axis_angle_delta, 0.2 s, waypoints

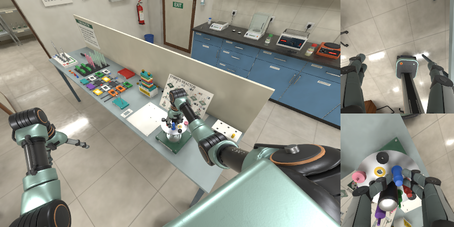R 587 -323 213, 4 6 -100, 17 98 6, 19, tips 0 -19 145, 12 18 146, -12 17 147. L 602 218 321, 0 0 -100, 0 -100 0, 126, tips 0 75 145, 12 -74 147, -12 -74 147. Base. Head -29 47. Camera 125 -39 908, 59 -33 -74, -49 -87 0

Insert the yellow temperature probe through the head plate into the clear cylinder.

right position: 0.0 0.0 0.0; gripper: 2.1; thumb: 0.0 -0.1 0.0; index: 0.0 0.1 0.0; middle: 0.0 0.1 0.0
left position: 0.0 0.0 0.0; rotation: 0.53 0.85 0.03 0.3
base: 0.0 0.0 0.0
head: -0.1 -0.1
